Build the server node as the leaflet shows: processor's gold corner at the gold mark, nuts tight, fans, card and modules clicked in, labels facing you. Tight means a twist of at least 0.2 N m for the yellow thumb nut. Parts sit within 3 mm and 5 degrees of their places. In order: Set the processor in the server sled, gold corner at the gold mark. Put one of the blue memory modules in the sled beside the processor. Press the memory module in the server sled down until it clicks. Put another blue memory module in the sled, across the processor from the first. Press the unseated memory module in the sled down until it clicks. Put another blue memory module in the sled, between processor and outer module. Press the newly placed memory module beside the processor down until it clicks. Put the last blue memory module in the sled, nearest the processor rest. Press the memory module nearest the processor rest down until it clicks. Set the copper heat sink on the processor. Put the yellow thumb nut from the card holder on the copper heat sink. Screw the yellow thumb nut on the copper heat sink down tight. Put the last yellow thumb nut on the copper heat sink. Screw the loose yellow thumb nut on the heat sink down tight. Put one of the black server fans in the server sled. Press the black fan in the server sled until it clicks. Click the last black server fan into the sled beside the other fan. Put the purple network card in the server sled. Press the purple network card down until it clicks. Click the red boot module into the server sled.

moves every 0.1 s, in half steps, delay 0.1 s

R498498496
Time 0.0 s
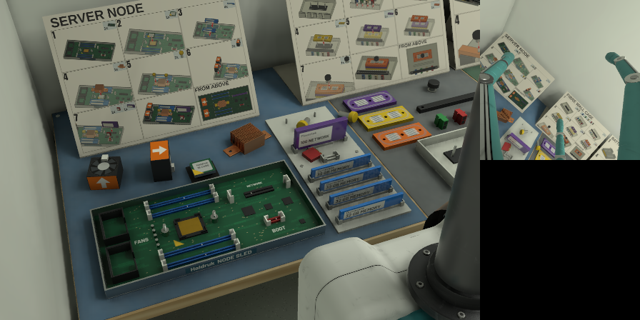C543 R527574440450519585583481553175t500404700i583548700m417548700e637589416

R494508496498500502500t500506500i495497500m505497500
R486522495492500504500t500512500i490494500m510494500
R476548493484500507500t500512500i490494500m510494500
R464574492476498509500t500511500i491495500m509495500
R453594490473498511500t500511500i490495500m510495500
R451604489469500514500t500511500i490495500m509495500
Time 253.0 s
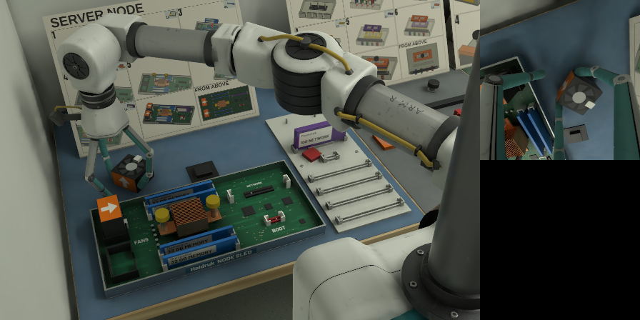C543 R438687434501600500546500589063t500464699i535517700m466517699e524610409

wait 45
R502498500
hold
hold
hold
hold
hold
hold
hold
hold
hold
R502490496
R502484496
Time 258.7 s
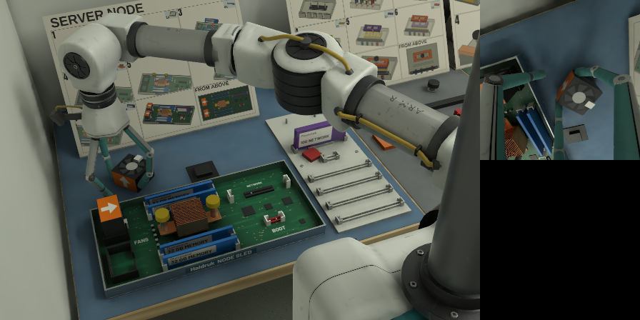C543 R438687434501600500546500589063t500464699i535517699m466517699e524610410

R502474498
R502466498
R502462498
R502458496
R500458496
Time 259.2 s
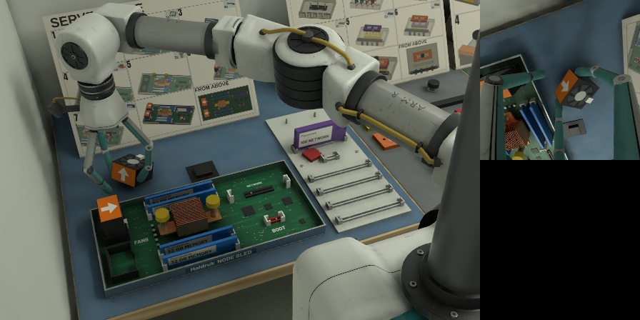C543 R438682434501600500546500589063t500464699i535518700m466517699e524608410

R500458496
R500464498
R502472498
R502482498
hold
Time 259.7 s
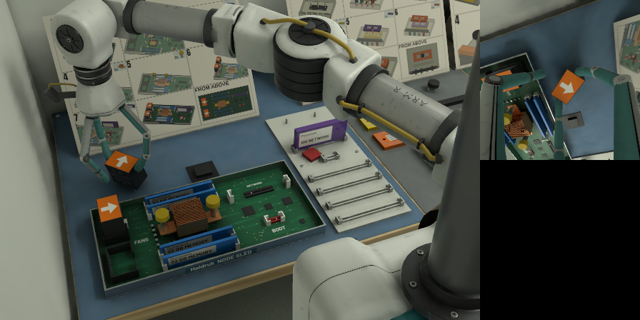C543 R438675434501600500546500589063t500464699i535518700m466517699e524604409

hold
R500496496
hold
hold
hold
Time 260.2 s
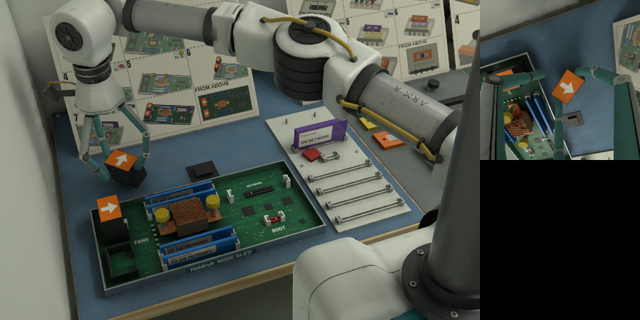C543 R438675434501600500546500589063t500464699i535517700m466517699e524603409

hold
hold
hold
hold
hold
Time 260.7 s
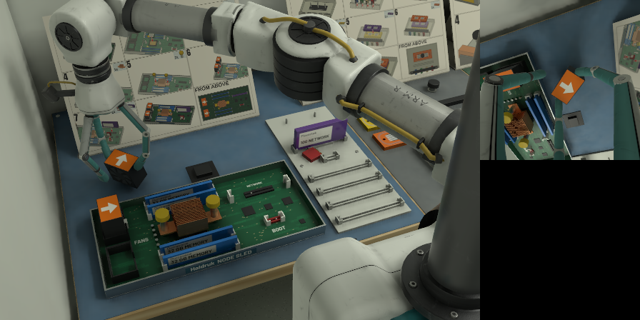C543 R438675434501600500546500589063t500464699i535517700m466517699e524603409

hold
R503480490500504502500
R503458480500508502500t500506499i486495498m513495498
R506424464500516504500t500514497i477489494m523490495
R507400450498522506500t500517496i472486492m528487493
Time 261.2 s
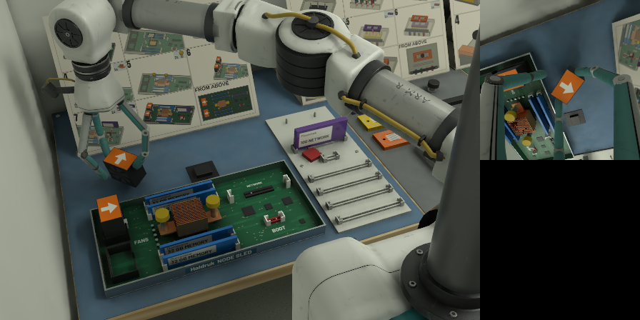C543 R438671433500600500548500588059t500468698i534516700m466516699e525602410

R511386433496528508500m528489492
R512388421495532510500t500489504i496504501m504504501
R513398409495538510500i496505501m504505501
R515414397493544512500t500488503i495506501m505506501
R516444385491550513500i492505500m508505499
